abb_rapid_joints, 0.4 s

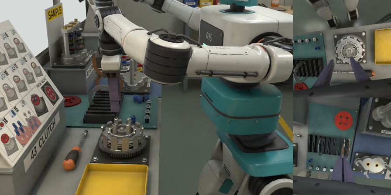R joints 113 63 -91 96 -78 109 -133, 437 -364 224, -1 -3 -100, -20 -98 3, 2. L joints 98 20 -86 94 -77 88 -113, 429 3 149, -5 -16 -99, 14 98 -16, 54. Torso joints 356. Base. Camera 484 970 549, -14 -92 -37, -99 15 0
T_ROB_R: MoveAbsJ [113.2,62.5,-91.1,96.4,-77.9,109.4,-132.6], vmax, fine, tool0;
T_ROB_R: g_MoveTo 1.9;
T_ROB_L: MoveAbsJ [98.3,19.7,-85.8,94.0,-76.6,88.3,-113.2], vmax, fine, tool0;
T_ROB_L: g_MoveTo 53.9;
Set_torso [356.3];
Set_base [0.0,0.0,0.0];

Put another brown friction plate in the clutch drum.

T_ROB_R: MoveAbsJ [117.8,60.1,-90.7,93.1,-67.9,105.7,-130.0], vmax, fine, tool0;
T_ROB_R: g_MoveTo 0.0;
T_ROB_L: MoveAbsJ [94.4,20.6,-79.5,86.4,-71.0,82.0,-116.3], vmax, fine, tool0;
